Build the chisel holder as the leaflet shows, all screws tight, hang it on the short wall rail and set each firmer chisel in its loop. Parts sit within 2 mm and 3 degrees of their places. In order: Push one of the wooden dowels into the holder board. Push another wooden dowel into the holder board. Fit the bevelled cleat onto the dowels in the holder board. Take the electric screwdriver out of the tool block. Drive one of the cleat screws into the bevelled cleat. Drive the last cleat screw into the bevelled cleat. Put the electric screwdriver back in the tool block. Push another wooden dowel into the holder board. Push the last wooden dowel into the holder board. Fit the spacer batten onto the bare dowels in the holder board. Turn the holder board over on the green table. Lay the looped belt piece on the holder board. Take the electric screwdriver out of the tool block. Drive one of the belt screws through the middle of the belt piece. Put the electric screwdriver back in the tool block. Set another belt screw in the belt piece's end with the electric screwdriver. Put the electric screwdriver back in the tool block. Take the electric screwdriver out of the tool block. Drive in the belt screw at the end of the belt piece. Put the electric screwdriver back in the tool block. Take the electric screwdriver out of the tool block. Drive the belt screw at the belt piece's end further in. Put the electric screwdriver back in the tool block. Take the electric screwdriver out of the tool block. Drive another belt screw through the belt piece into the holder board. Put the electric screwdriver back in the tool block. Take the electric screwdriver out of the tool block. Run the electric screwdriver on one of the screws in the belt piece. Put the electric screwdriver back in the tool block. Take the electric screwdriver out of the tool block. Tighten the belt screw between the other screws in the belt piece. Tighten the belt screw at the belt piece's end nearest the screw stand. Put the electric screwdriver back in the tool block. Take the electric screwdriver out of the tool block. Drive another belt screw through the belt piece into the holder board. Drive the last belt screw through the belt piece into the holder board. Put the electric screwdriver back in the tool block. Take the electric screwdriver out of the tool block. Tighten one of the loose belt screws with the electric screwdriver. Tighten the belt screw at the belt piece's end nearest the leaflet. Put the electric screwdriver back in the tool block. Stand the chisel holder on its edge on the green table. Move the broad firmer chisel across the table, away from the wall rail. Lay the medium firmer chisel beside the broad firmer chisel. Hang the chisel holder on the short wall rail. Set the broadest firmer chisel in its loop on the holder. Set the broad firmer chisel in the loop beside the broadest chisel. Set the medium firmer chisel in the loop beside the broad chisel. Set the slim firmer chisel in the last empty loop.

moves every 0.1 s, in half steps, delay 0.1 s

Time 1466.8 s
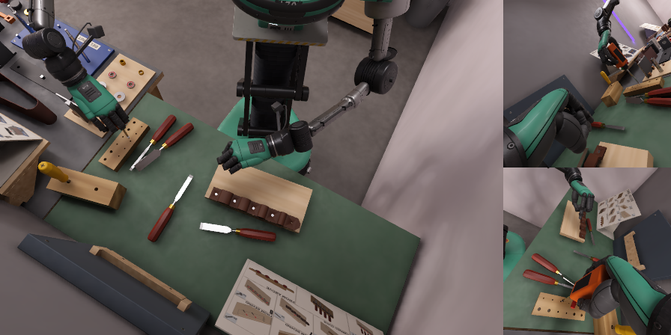C570 R421674349497600505572506431036t512520624i521571625m504571625r487569622l472567609e407601440 L492689322438576482574564520000t521456581i518452624m506456574r490460566l478461560e603678388

R491492504
hold
hold
hold
R523486489 L542504487500504498500
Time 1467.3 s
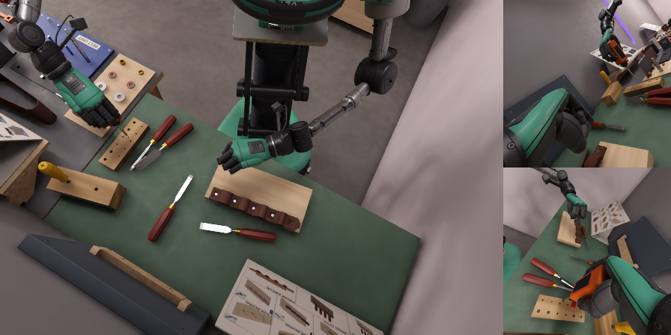C570 R417672350506600502572497431036t512520624i521571625m504571625r487569622l472567609e407601442 L492689321438576482574564521000t521456581i518452624m506456574r490460566l478461560e603678388

R549478476 L584508474501506496500
R576482462 L607512465501508494500
R592492456 L607512465501510494500
R602496452 L605512465501510494500
R600496451 L603510464501510494500
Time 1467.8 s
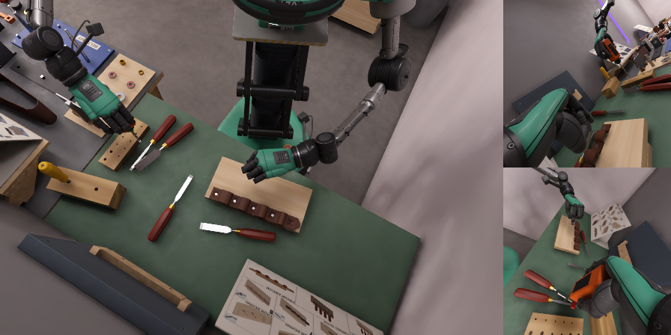C570 R431670343506600502572498431036t512520624i521571625m504571625r487569622l472567609e406603437 L512691315440579486577562517000t521456581i518452624m506456574r490460566l478461560e613675387

R600496451 L602510466502510492500
R600496451 L602510466502510492500
R602496450 L602510466501508494500
R600496449 L602512466501508494500
R600494449498502501500 L602512466501510494500
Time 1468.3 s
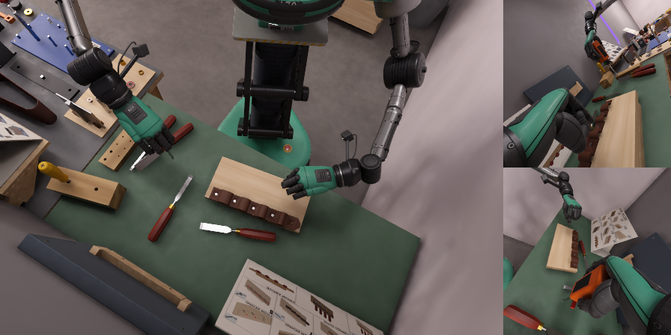C570 R457670330506600503572498431036t512520624i521571625m504571625r487569622l472567609e405618421 L538694306443582491581557511000t521456581i518452624m506456574r490460566l478461560e620670385

R600494449 L602512466502510492500
R602494450 L602512468502510492500
R602494450t504539485i500477492m500486495r501494499 L602510468501508494500
R602494450 L600510466501508494500
R602494452 L594510468502508492500
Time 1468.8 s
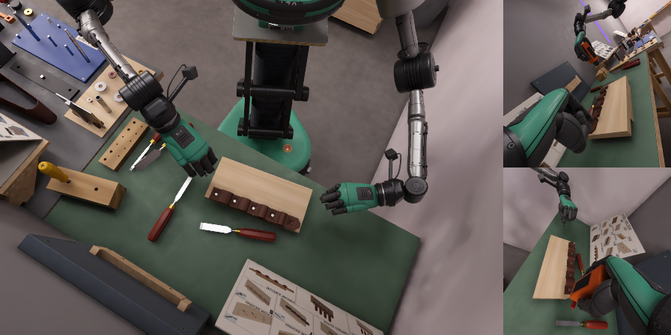C570 R483669316505600502571498430036t512520624i521571625m504571625r487569622l472567609e413634397 L565697298447585496585553505000t521456581i518452624m506456574r490460566l478461560e623663379

R600496451e564520418 L558506481501506494500
R600496451e569512422 L520502494
R597496453e574508427
R599496453e579504434 L500498502
R600496451e584498437
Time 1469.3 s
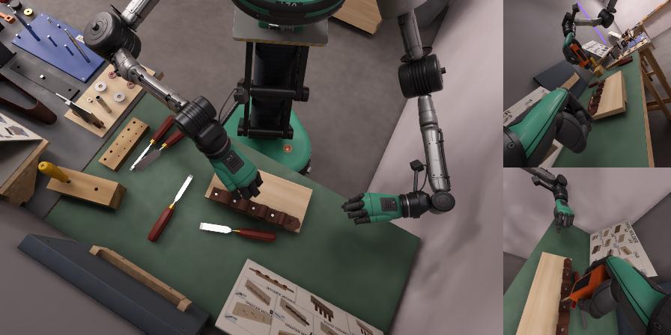C570 R509668303505600502572498430036t512520624i522571625m503571625r487569622l472567609e431640376 L578699293450586499586550501000t521456581i518452624m506456574r490460566l478461560e622658372

R600496449i499478493r501493498e589494443 L500500500
R600498451e592490449
R597500453
R581508461
R558516472
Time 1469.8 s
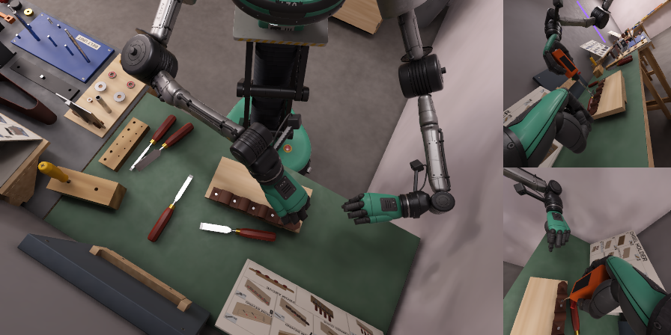C570 R536668289505600503572499430036t512520624i523570625m503571625r487569622l472567609e455638361 L578699293450587499587550501000t521456581i518452624m506456574r490460566l478461560e622658372

R528514486
hold
hold
Rt505539485
hold
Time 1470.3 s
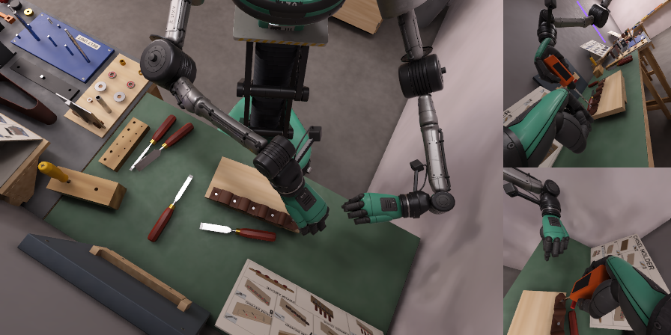C570 R544671286505600502572498430036t512520624i523570625m503571625r487569622l472567609e464638359 L578699293450587499587550501000t521456581i518452624m506456574r490460566l478461560e622658372

R500498500
hold
hold
R500510500
R500520500498500500500
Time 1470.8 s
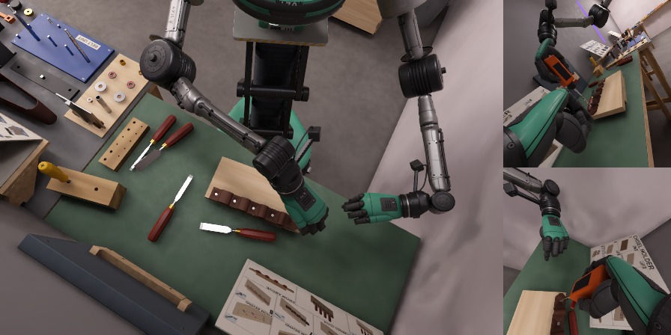C570 R543671285505600502572498430036t513520624i523570625m503571625r487568622l472567609e464638359 L578699293450587499587550502000t521456581i518452624m506456574r490460566l478461560e622658372

R502518500
hold
hold
hold
hold
hold
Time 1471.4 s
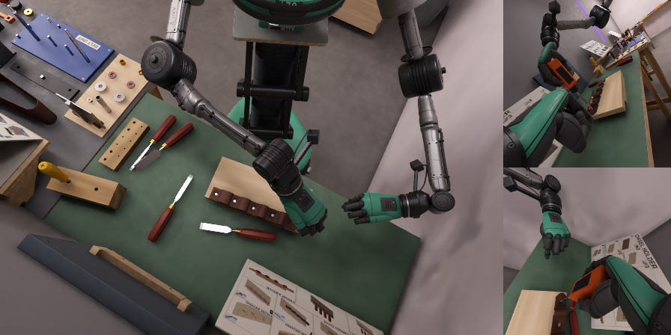C570 R544675285505600501572497430036t513520624i523570625m503571625r487568622l472567609e464639359 L578699293450587499587550501000t521456581i518452624m506456574r490460566l478461560e621658372

R498496500500500502500
hold
R500496502
hold
R500496502
hold
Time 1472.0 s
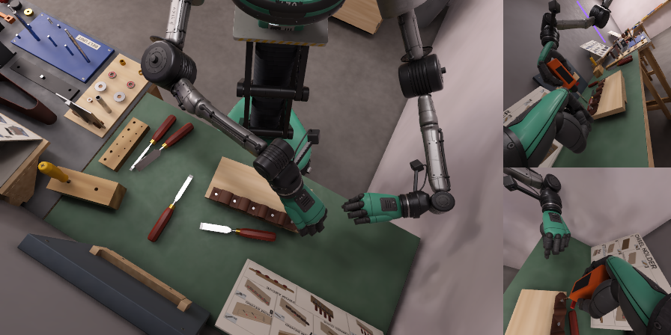C570 R544674285504600501572498430036t513520624i523570625m503571625r487568622l472567609e464639359 L578699293450587499587550502000t521456581i518452624m506456574r490460566l478461560e621658372

hold
R500498502t506540485
hold
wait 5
R500498500
R500498498498500500500
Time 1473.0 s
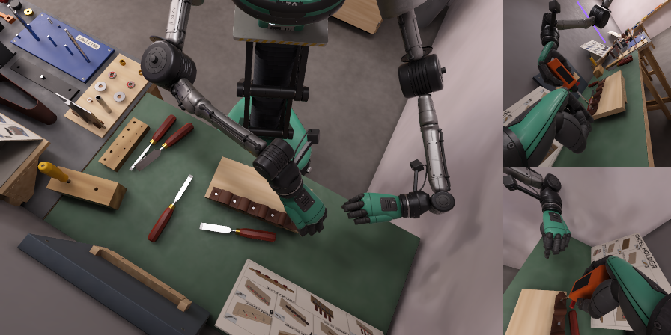C570 R543675285504600501572498430036t514520624i523571625m503571625r487568622l472567609e464639359 L578699293450587499587550502000t521456581i518452624m506456574r490460566l478461560e621658372

hold
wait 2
Rt503540485
hold
hold
R500504502
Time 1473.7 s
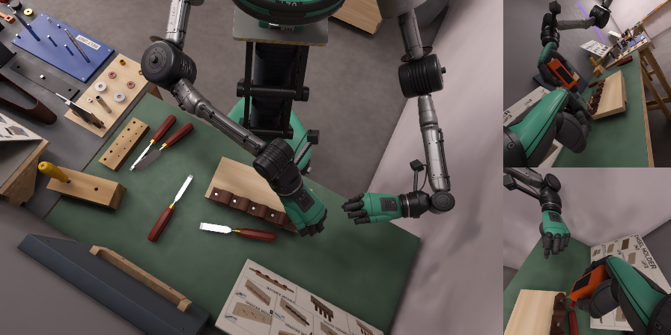C570 R544675285504600500572497430036t514520624i523571625m503571625r487568622l472567609e464639359 L578699293450587499587550502000t521456581i518452624m506456574r490460566l478461560e621658372

R497510503
R497508503
hold
hold
hold
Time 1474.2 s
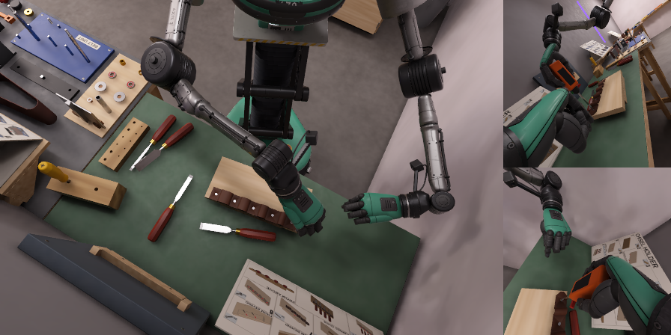C570 R543677285505600500572497430036t513520624i523571625m503571625r487568622l472567609e463640360 L578699293450587499587550502000t521456581i518452624m506456574r490460566l478461560e621658372

hold
R502500500
R502502500
R501504502
R500506502
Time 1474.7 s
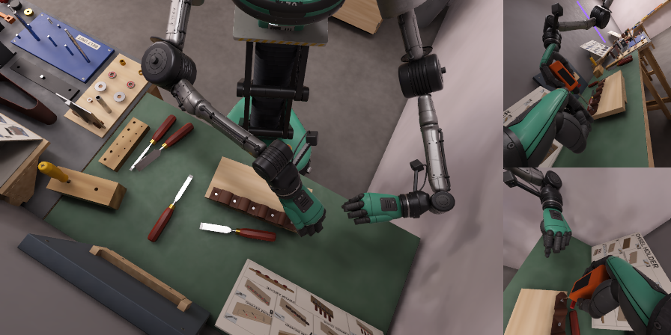C570 R544677285505600500572497430036t513520624i523570625m503571625r487568622l472567609e463640360 L578699293450587499587550501000t521456581i518452624m506456574r490460566l478461560e621658372

R500506502502500500500
hold
hold
hold
R498510501
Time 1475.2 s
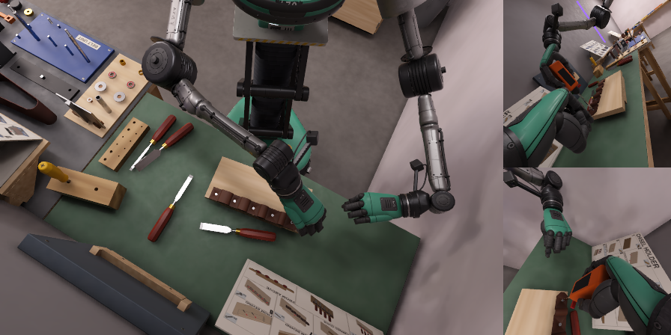C570 R544677285505600500572497430036t513520624i523570625m503571625r487568622l472567609e464640360 L578699293450587499587550501000t521456581i518452624m506456574r490460566l478461560e621658372

R497514503
R497516503
R497520503503500503500
R498522501
R498524501
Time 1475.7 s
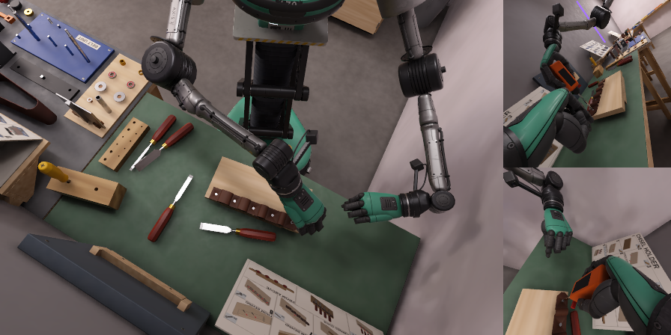C570 R544677286505600500572497431036t512520624i523570625m503571625r487569622l472567609e464641360 L578699294450587499587550501000t521456581i518452624m506456574r490460566l478461560e621658372

hold
R495526503t507539486i497478493m501486496
hold
R494526501
R496526501
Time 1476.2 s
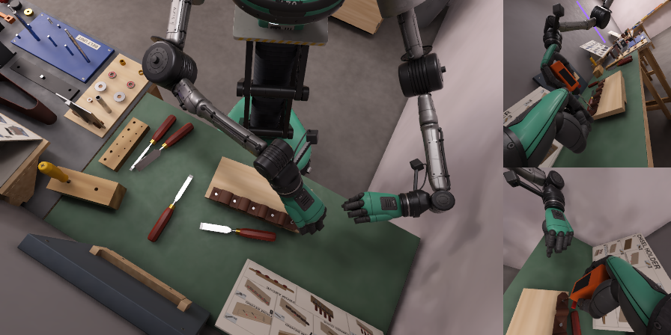C570 R544677286504600500572497431036t512520624i522570625m504572625r487569622l472567609e464641360 L578699294450587499587550501000t521456581i518452624m506456574r490460566l478461560e621658372

R496528501
hold
Rt507540485m500487496r501494499
hold
R494524499504502501500
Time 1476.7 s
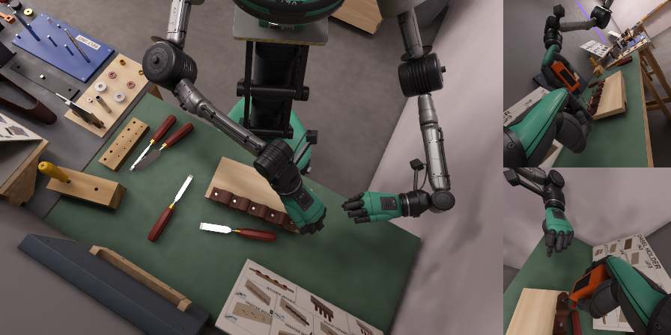C570 R544678286504600500572497431036t512520624i522570625m504572625r487569622l472567609e464641360 L578699294450587499587550501000t521456581i518452624m506456574r490460566l478461560e621658372

R494520499
R494516499
R497510497
R497506497501502502500
hold
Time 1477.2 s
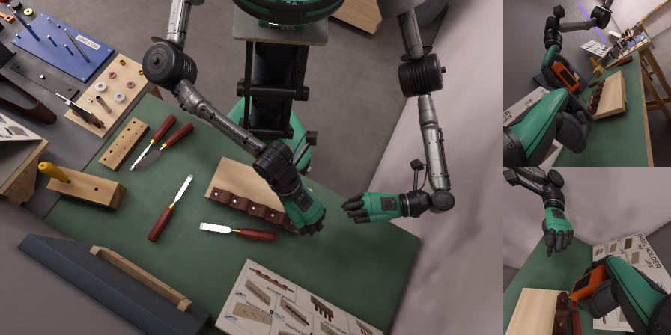C570 R544678286505600500572497431036t512520624i522571625m504572625r487569622l472567609e464641360 L578699294450587499587550501000t521456581i518452624m506456574r490460566l478461560e622658372

hold
hold
R498502500500502500500
R496496499
R496490499
R498488500
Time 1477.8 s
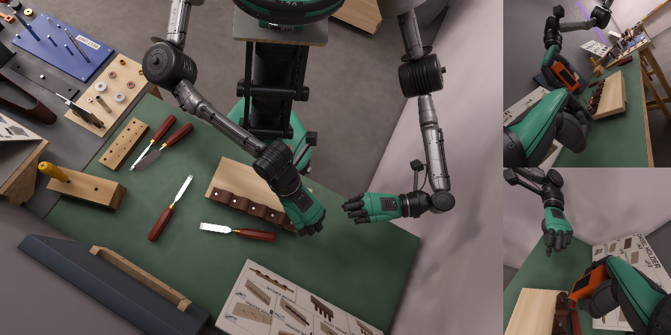C570 R544678285504600500572497431036t513520624i522571625m504572625r487569622l472567609e464641360 L578699293450587499587550501000t521456581i518452624m506456574r490460566l478461560e622658372

R502488500
Rt503540485r501494498
hold
hold
hold
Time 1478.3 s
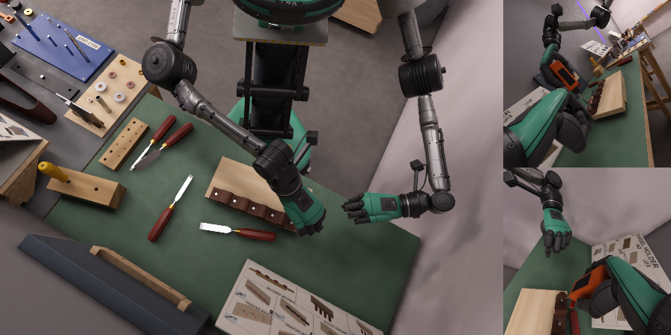C570 R543677285504600500572497430036t514520624i521571625m504571625r487568622l472567609e464640360 L578699293450587499587550501000t521456581i518452624m506456574r490460566l478461560e622658372

R479468503
R455442508500502500500e458478503
R422448511500504500500e433484513
R398478515500506500500e420498527
R385496517500506500500t502540485m501487496e413506537
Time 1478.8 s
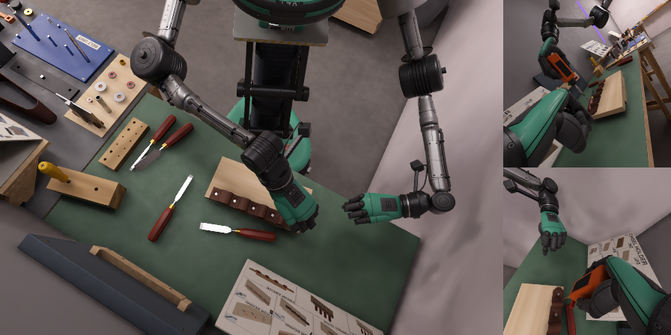C570 R535669286504600500571497429036t514520624i521571625m504571625r487568622l472567609e456638361 L578699293450586499586550501000t521456581i518452624m506456574r490460566l478461560e622658372

R385494517500506500500e416502542
R385494517502506500500e422498544
R385494517502506500500 Le504494499
R385494519502504500500
R385494519502506500500
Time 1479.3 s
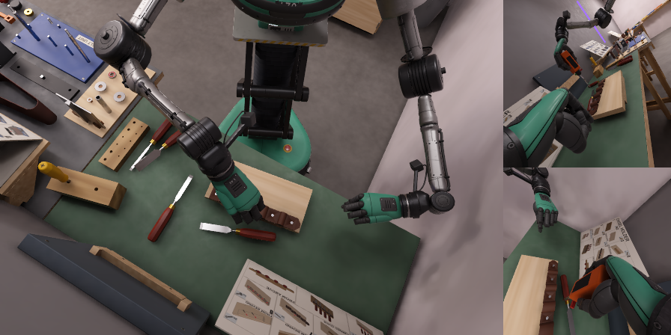C570 R506668291504600499566497425036t513520624i521571625m504571625r487568622l472567609e435638372 L578699293450587499587550502000t521456581i518452624m506456574r490460566l478461560e622658372

R385496519501506502500
R383496518501506502500
R385492519500506500500
R385492519500506500500
R387494519502506500500
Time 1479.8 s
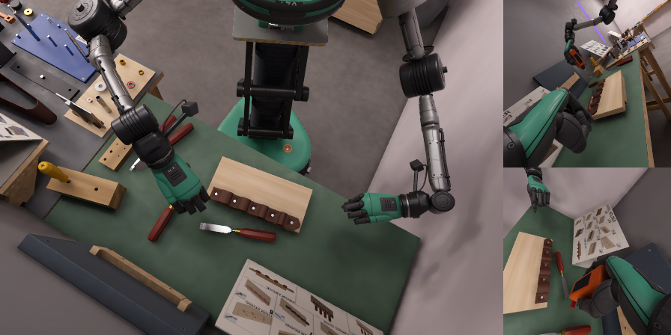C570 R475667295504600499562497422036t513520624i521571625m504571625r487568622l472567609e420636387 L578699293450587499587550502000t521456581i518452624m506456574r490460566l478461560e622657372

R387496517502506500500
R387496517500506500500
R387496517500506502500
R387494517501506502500e479476536
R388492515502506500500e483476529
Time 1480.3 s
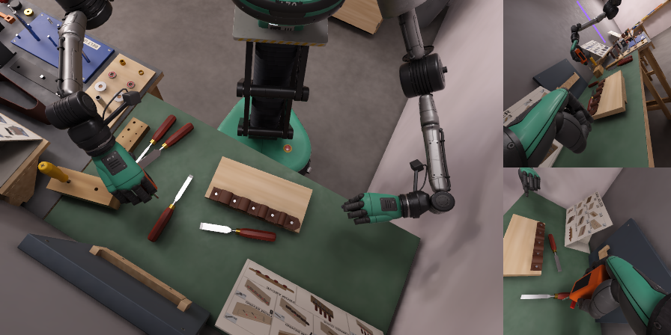C570 R446666300504600499558497419036t513520624i521571625m504571625r487568622l472567609e412631400 L578699293450587499587550502000t521456581i518452624m506456574r490460566l478461560e622657372

R388490515500506500500t502540485
R388494515500506500500
R387492517500506502500
R392496516501506502500
R411510512
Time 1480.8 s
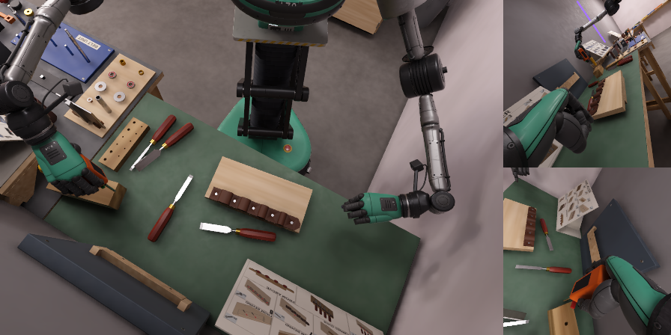C570 R416665304503600499554498416036t512520624i521571625m504572626r487569622l472567609e408627406 L578699293450587499587550502000t521456581i518452624m506456574r490460566l478461560e622658372

R439522508500504500500
R470518505
hold
R500498500
hold
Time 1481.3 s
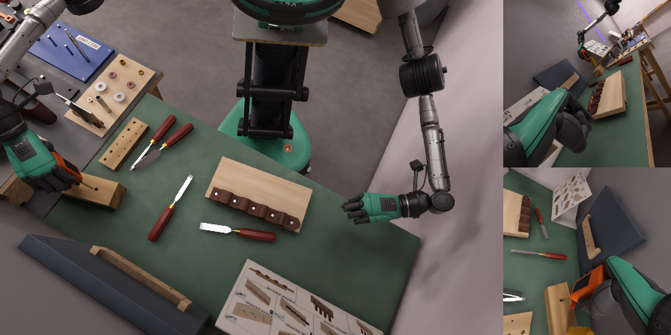C570 R402669306504600499551498414036t512520624i521571625m504572626r487569622l472567609e409628405 L578699293450587499587550502000t521456581i518452624m506456574r490460566l478461560e622658372

hold
hold
R501500502499500498500
R503502505
R503502505499500498500
hold
